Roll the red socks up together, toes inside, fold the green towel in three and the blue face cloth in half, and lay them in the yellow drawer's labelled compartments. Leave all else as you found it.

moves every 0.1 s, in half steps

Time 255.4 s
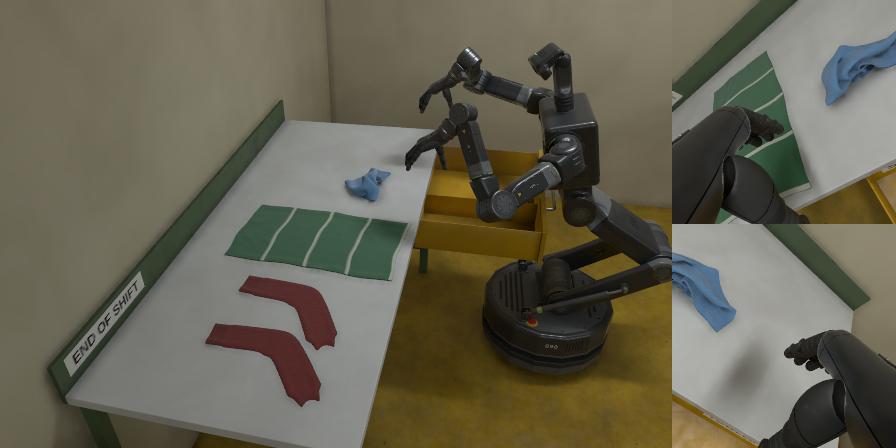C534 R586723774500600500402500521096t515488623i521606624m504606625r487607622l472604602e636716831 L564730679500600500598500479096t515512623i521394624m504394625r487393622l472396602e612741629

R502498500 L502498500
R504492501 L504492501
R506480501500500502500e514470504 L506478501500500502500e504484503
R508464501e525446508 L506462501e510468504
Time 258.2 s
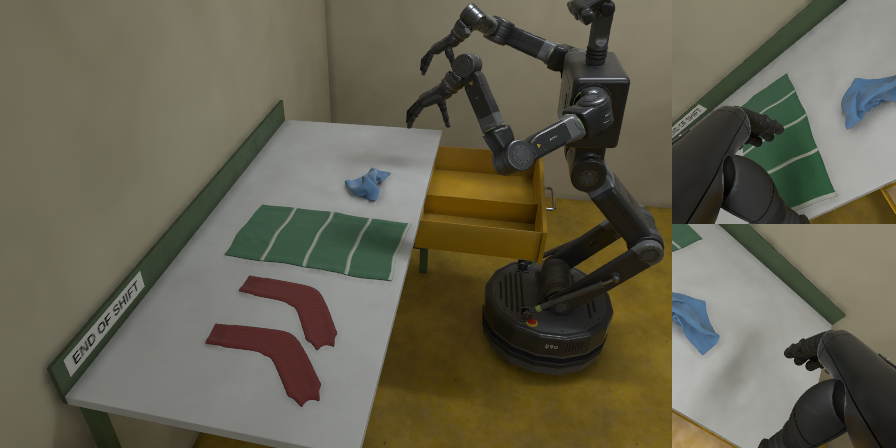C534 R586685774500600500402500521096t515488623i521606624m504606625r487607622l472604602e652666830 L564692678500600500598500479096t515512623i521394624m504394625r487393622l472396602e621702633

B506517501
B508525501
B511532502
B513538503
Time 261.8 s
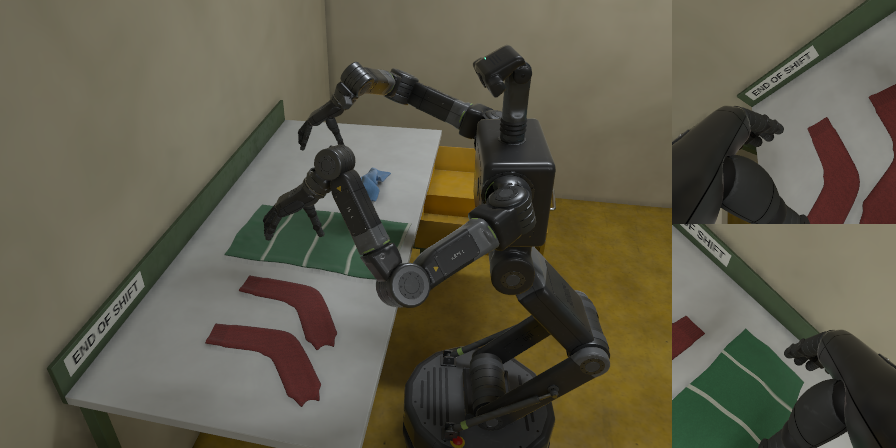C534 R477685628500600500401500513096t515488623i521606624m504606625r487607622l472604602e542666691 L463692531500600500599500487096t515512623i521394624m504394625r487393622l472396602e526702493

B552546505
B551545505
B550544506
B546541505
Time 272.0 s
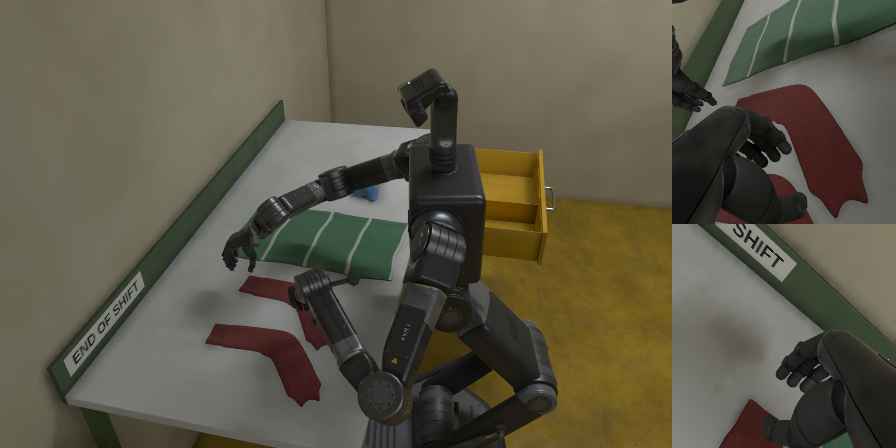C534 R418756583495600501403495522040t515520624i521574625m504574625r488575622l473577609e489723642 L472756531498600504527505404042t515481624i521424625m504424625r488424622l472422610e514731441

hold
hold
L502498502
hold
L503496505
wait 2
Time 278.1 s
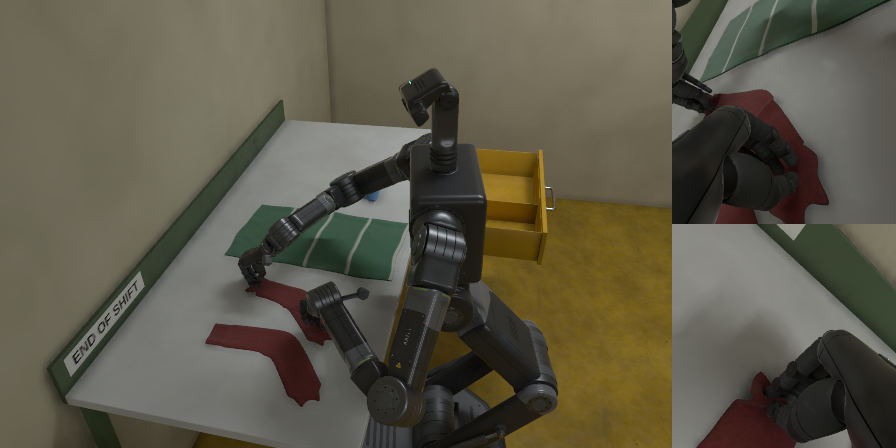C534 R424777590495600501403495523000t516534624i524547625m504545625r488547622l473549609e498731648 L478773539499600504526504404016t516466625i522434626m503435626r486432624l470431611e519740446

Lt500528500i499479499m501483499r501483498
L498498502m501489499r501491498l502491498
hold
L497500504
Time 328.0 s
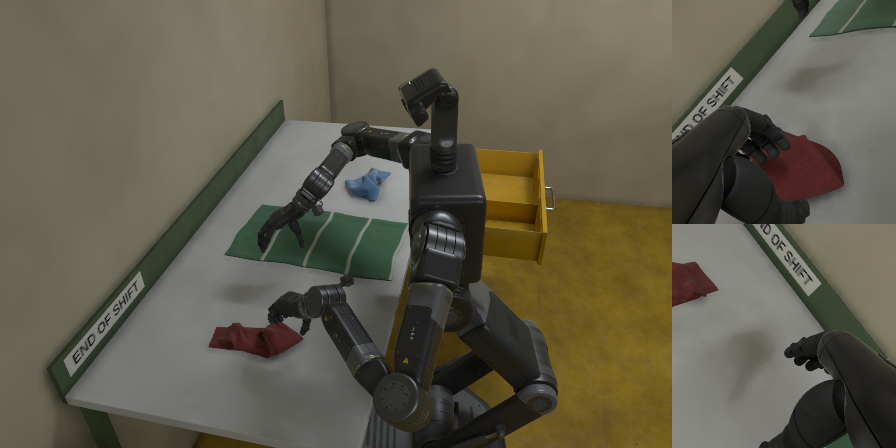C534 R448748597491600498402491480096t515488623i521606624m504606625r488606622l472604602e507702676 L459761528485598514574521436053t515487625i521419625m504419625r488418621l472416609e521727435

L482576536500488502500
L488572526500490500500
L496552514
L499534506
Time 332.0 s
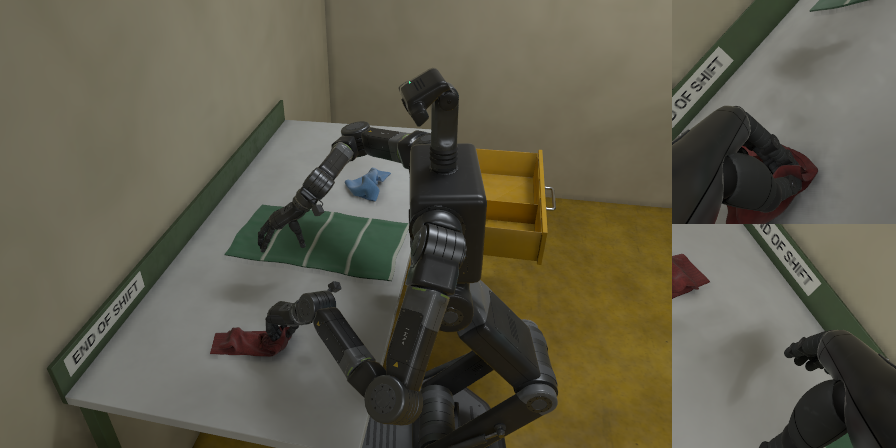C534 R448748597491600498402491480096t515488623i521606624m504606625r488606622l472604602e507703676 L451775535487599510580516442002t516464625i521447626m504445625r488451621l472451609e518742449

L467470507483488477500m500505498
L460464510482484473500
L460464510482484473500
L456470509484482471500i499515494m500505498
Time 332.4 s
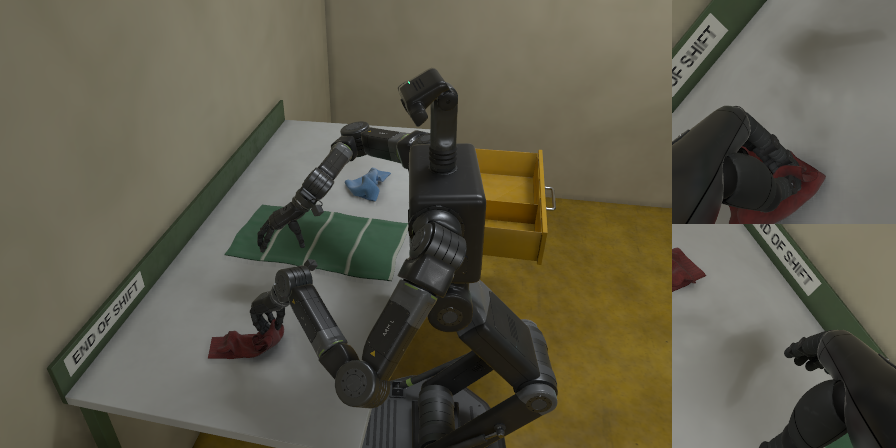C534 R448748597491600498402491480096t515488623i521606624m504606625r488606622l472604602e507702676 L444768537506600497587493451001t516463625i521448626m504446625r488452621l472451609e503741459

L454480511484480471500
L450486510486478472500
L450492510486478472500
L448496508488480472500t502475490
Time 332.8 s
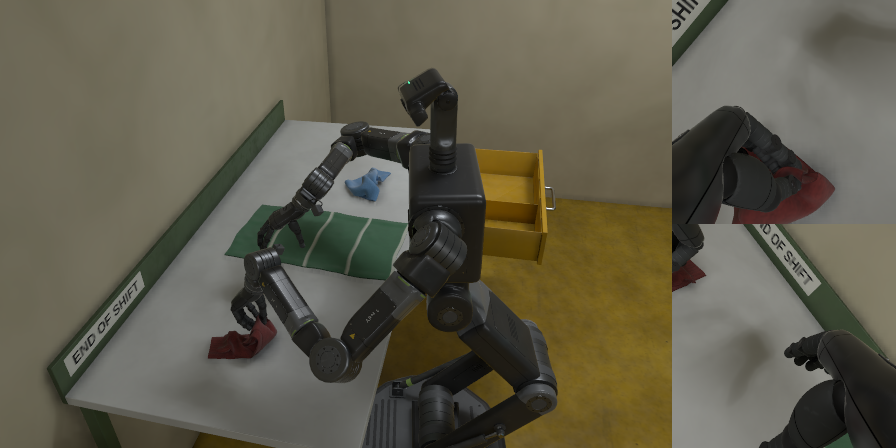C534 R448748597491600498402491480096t515488623i521606624m504606625r488606622l472604602e507702676 L434766538529595490589470466001t516463625i524449626m504446625r488452621l472451609e489737473

L450498510488480472500i496513495
L450504508490478472500
L450512508490478472500m501506498
L452520507492480472500t502475490i497513494
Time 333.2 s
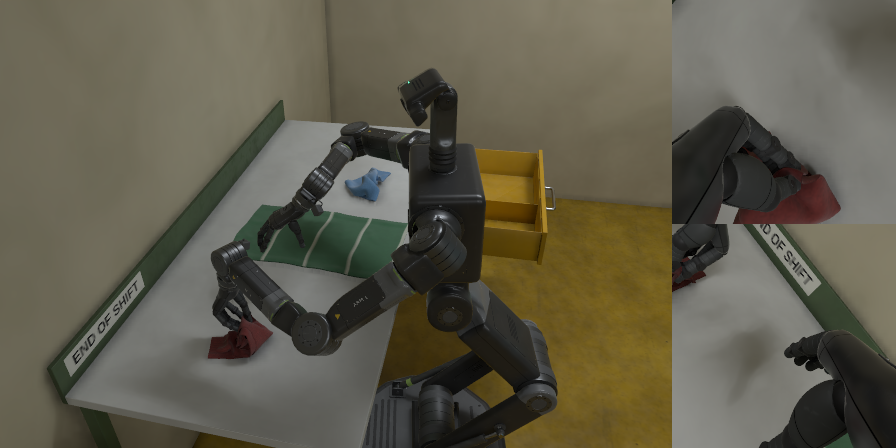C534 R448748597491600498402491480096t515488623i521606624m504606625r488606622l472604602e507702676 L424768540550586490584449482001t515463625i523449626m504446625r488452621l472451609e479731487

L457520505494482475500
L467518503495486479500
L480510501498490488500
L492504499
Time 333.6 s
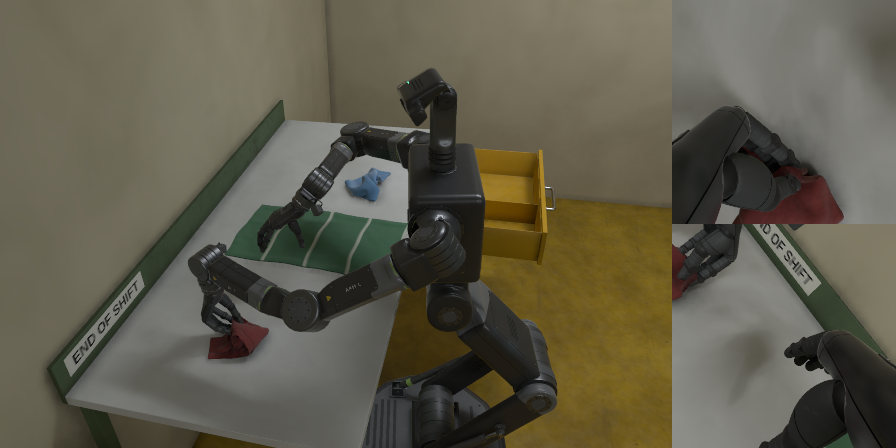C534 R448748597491600498402491480096t515488623i521606624m504606625r488606622l472604602e507702676 L418771541562578493577437491000t515463625i523449626m505446625r488452621l472451609e473724499

L498500498
hold
hold
hold
L502498498498500500500
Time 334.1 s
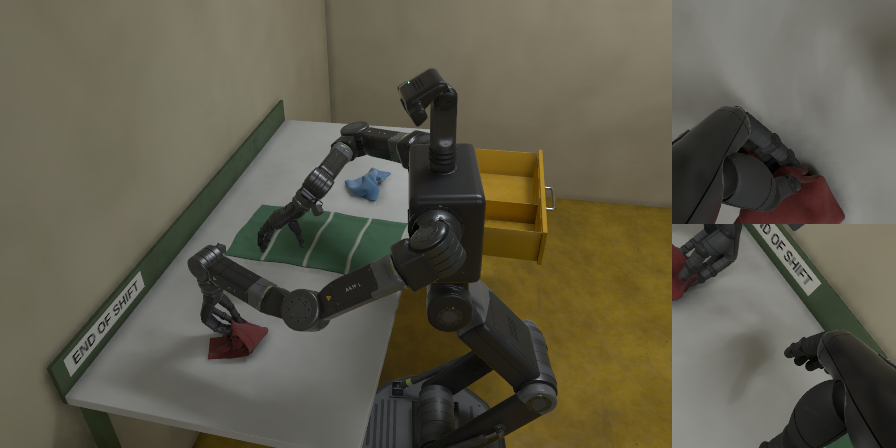C534 R448748597491600498402491480096t515488623i521606624m504606625r488606622l472604602e507702676 L418771541562578493578438491000t515463625i523449626m505446625r488452621l472451609e473724499

L502498498
L502498498500500500500
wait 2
Lt502479492i497511496m500504498r500499500l500498500
L500498500t501493496i498499499m499495499r499491501l499493501
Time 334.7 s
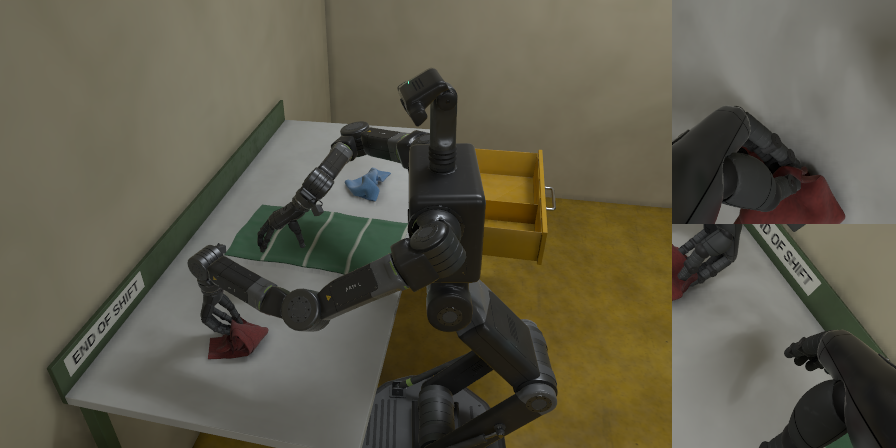C534 R448748597491600498402491480096t515488623i521606624m504606625r488606622l472604602e507702676 L418771541562578493578438491001t515463625i523448626m505446625r488452621l472450609e473724499

Lt500509499i498485500m499486500r499479502l499482501
Lt500515500i499485499m500485500r500483501l500480500
Lt500518501i499481499m500486501r501490499l501486499
Lt500511500i499490499m500494500r500492499l501493499
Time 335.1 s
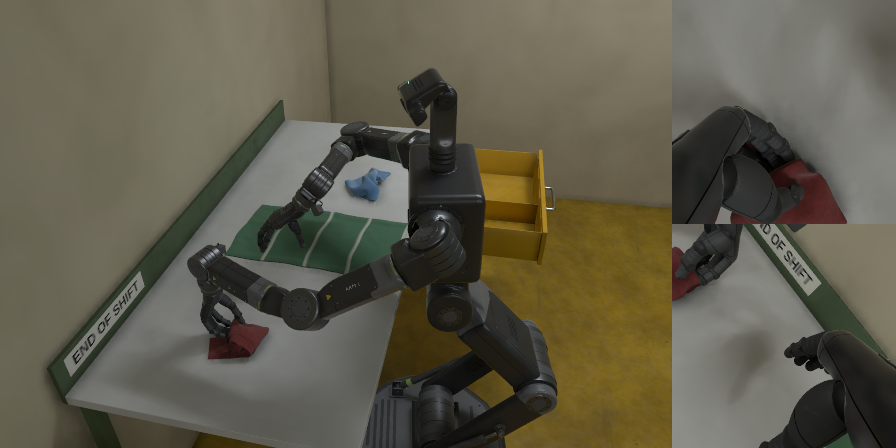C534 R448748597491600498402491480096t515488623i521606624m504606625r488606622l472604602e507702676 L418771541562578493578438491028t515475624i521433625m504431625r488434622l472431610e473723499

Lt500503500i500495500m500498500l501495499
Lr500495500
hold
L500498498
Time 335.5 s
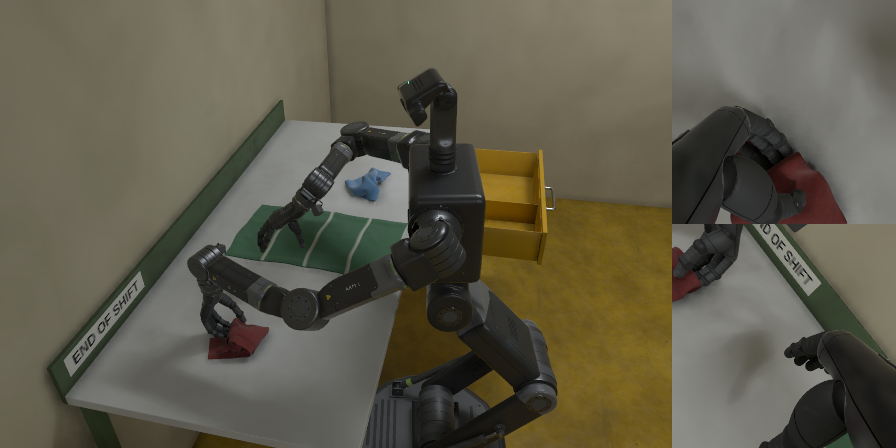C534 R448748597491600498402491480096t515488623i521606624m504606625r488606622l472604602e507702676 L418771541562578493578438491034t515478624i521428625m504429625r488428621l473426609e473723499

hold
L498498500
hold
L498498500
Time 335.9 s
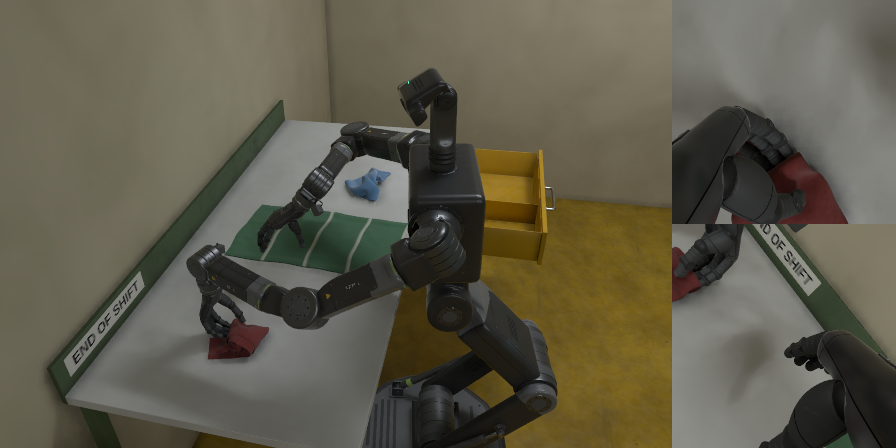C534 R448748597491600498402491480096t515488623i521606624m504606625r488606622l472604602e507702676 L417771541562578493578438491034t515478624i521428625m504429625r488428621l473426609e472723500

L496496499500500502500
L492494501501500506500
L488486502502500512500t500505500i500495500m500494500r500494500l500495500
L480478501503500521500t500510500i500490500m500490500r500490500l500492500
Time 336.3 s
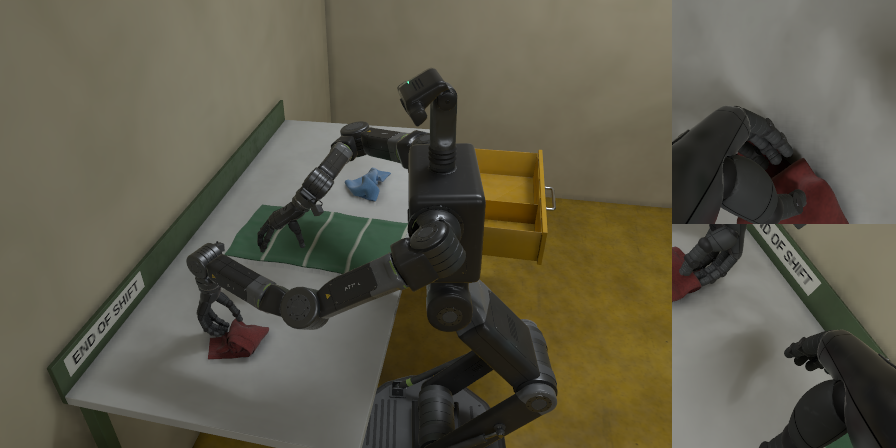C534 R448748597491600498402491480096t515488623i521606624m504606625r488606622l472604602e507702676 L415770542557582493581443491039t515480624i521426625m504426625r488425621l473423609e472723500

L478462501504500529500
L486446500505500535500l500496500
L502436498504500537500l500497500
L519436495504500537500
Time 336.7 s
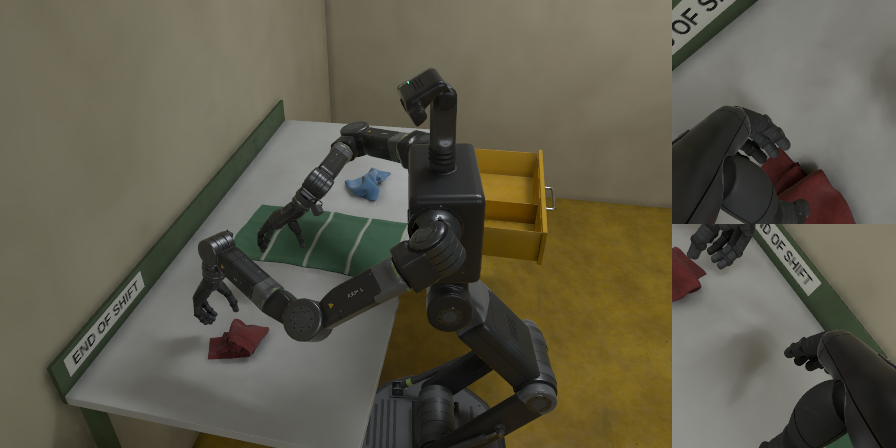C534 R448748597491600498402491480096t515488623i521606624m504606625r488606622l472604602e507702676 L412759542535594495593465490054t515488624i521419625m504419625r488418621l472417609e474725492

L538448492504500539500e527524433
L559466487506500537500
L578482482506500537500
L592492480504500537500
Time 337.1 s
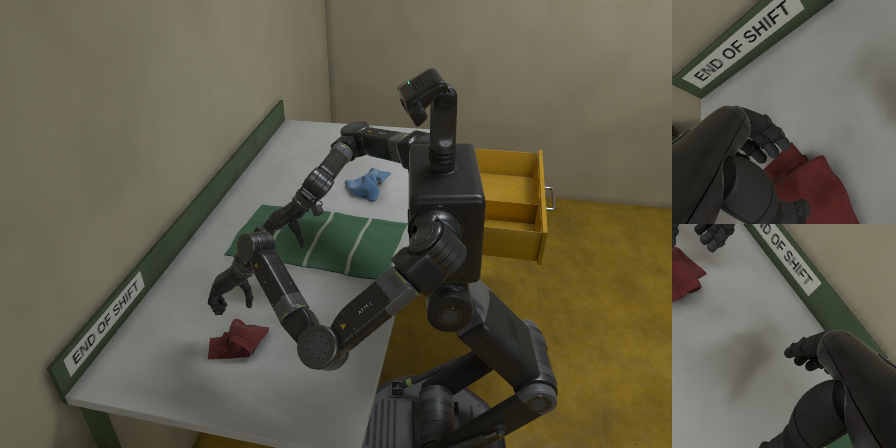C534 R448748597491600498402491480096t515488623i521606624m504606625r488606622l472604602e507703676 L423753540507600499599493489054t515488624i521418625m504419625r488418621l472416609e482732477

L594500481504500537500
L594504481505500535500
L579502484504500529500
L556500489503500519500
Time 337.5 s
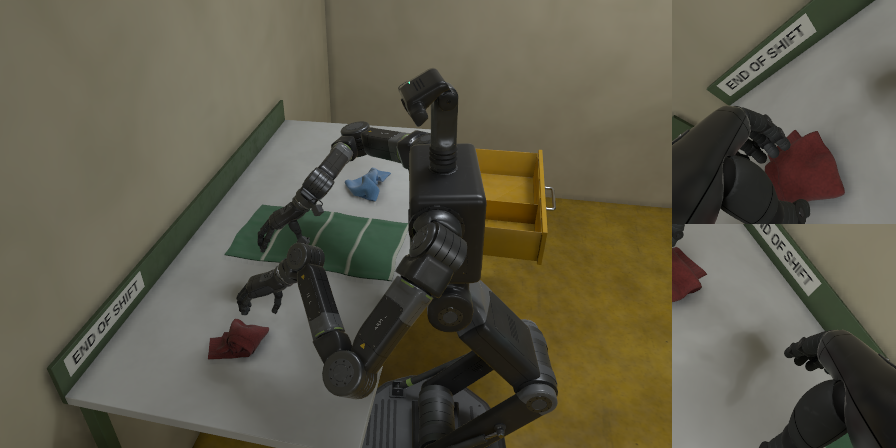C534 R448748597491600498402491480096t515488623i521606624m504606625r488606622l472604602e507703676 L440753536483598502598517489054t515488624i521418625m504419625r488418621l472416609e496739464

L533500493500500510500
L515500496499502504500
hold
L500500500500500500500
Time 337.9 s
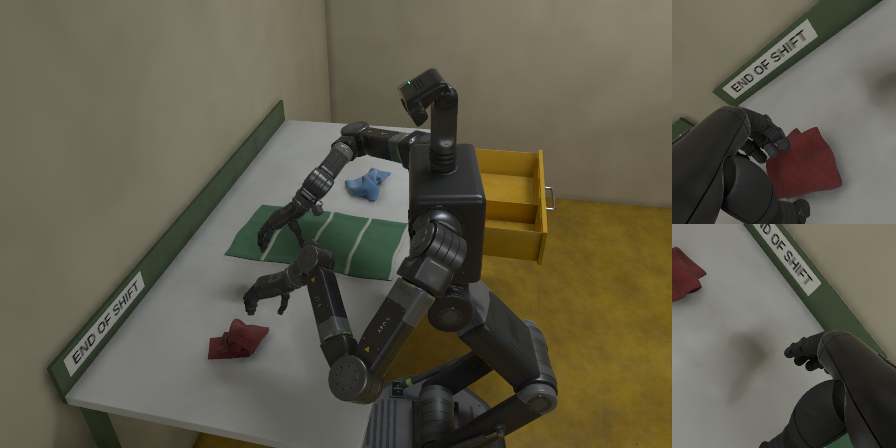C534 R448748597491600498402491480096t515488623i521606624m504606625r488606622l472604602e507703676 L442753536480598502597521489054t515488624i521418625m504419625r488418621l472416609e499740462

hold
hold
hold
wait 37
L490510496500498500500
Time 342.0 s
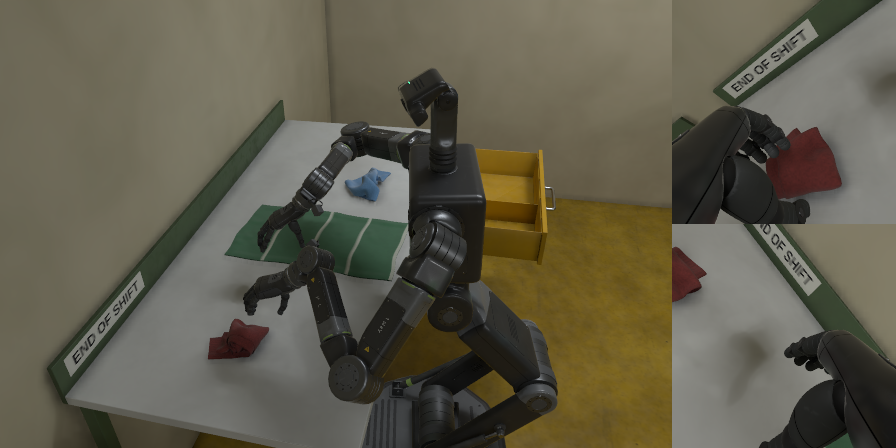C534 R448748597491600498402491480096t515488623i521606624m504606625r488606622l472604602e507703676 L442754536479598502597521489054t515488624i521418625m504419625r488418621l472416609e499740462

L479526493500494500500
L463548488500490500500
L452566486500488500500e510510504
L454574487502488500500e511512506
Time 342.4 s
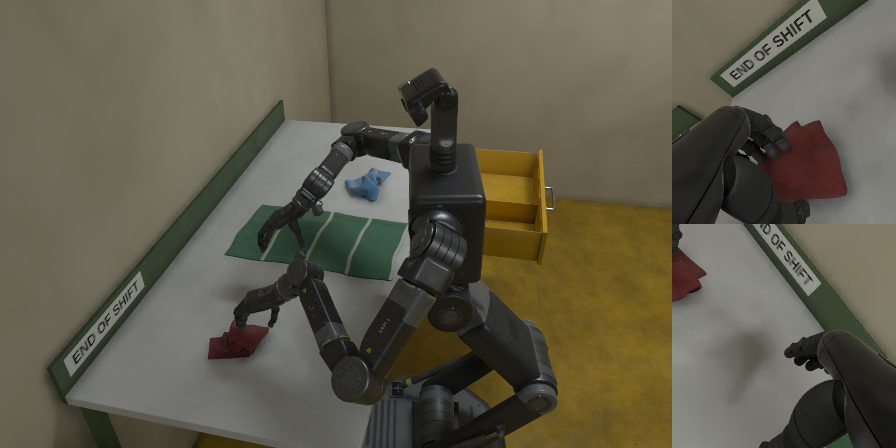C534 R448748597491600498402491480096t515488623i521606624m504606625r488606622l472604602e507702676 L434765533480598500598520496054t515488624i521418625m504419625r488418621l472416609e501742462

L465570488502490500500e513514506
L481554493500494502500e513514506
L494534497e510508504
L502516500
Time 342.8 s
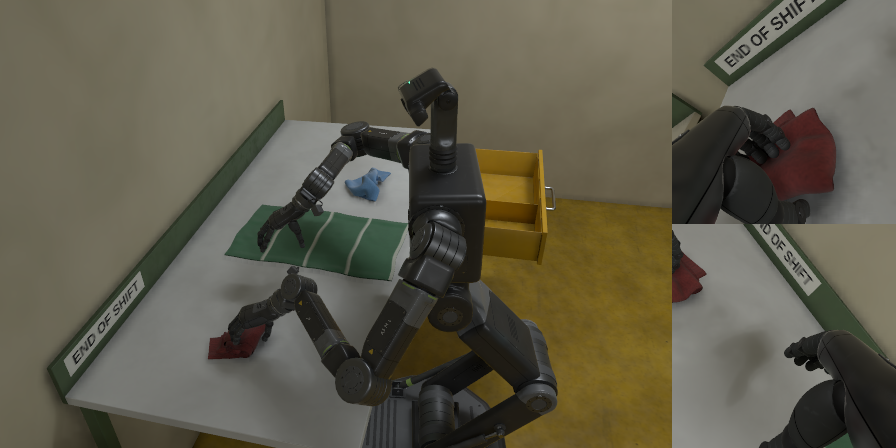C534 R448748597491600498402491480096t515488623i521606624m504606625r488606622l472604602e507702676 L430775532479598500598521500054t515488624i521418625m504419625r488418621l472416609e503745464

hold
L502504500i500501500
hold
L502502500
Lm500500501
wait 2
L502504500t500498500i500503500m500502500r500502500l500503500
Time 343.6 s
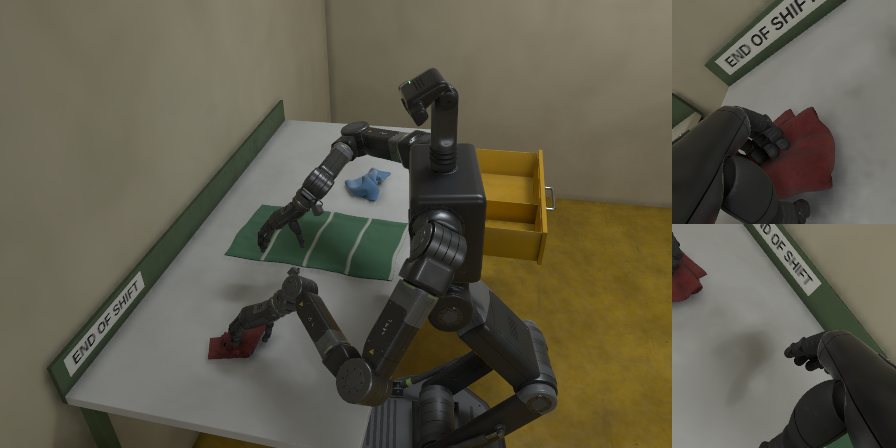C534 R448748597491600498402491480096t515488623i521606624m504606625r488606622l472604602e507702676 L430775532478598500598522500054t515488624i521419625m504419625r488418621l472416609e503745463

L498504500t500492500i500508500m500508500r500508500l500509500
L494504501t500488500i500512500m500512500r500512500l500513500
L492502501t500488500i500512500m500512500r500512500l500513500
L492504501t500489500i500512500m500512500r500512500l500513500
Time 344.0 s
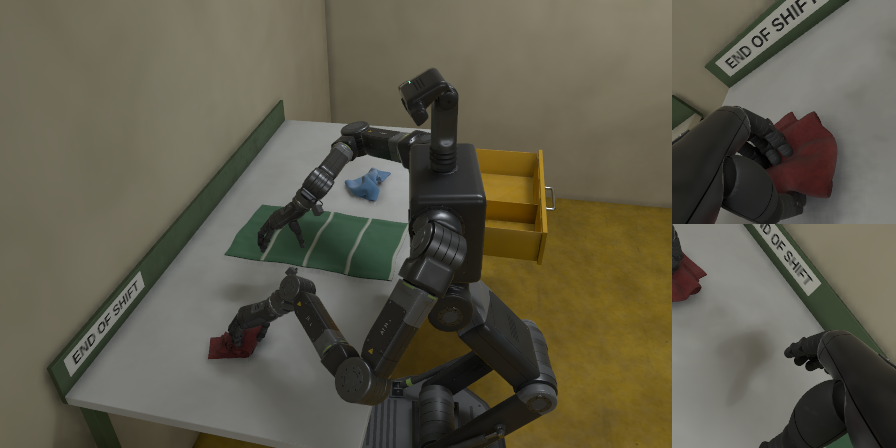C534 R448748597491600498402491480096t515488623i521606624m504606625r488606622l472604602e507702676 L428775532478598500598522500033t515477625i521429626m504429625r488430621l472430609e503745464

L492504499t500490500i500513500m500512500r500512500l500511500
L494504499t500489500i500512500m500511500r500510500l500505500
L494506499t500493498i500505498m500503499r500505500l500502500
L494506499t501483495i499510497m500506498r500505500l500504500
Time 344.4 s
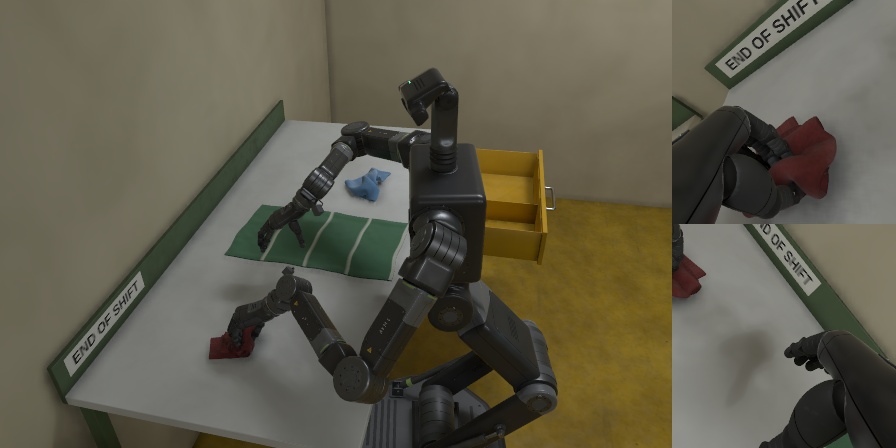C534 R448748597491600498402491480096t515488623i521606624m504606625r488606622l472604602e507702676 L426775532478598500598522500017t515470625i521437626m504437625r488440622l472438609e502744465

L496506499t502475491i499514495m500508497r500506500l500506500
Lt502477492
Lt502481493
L502506498m501506498
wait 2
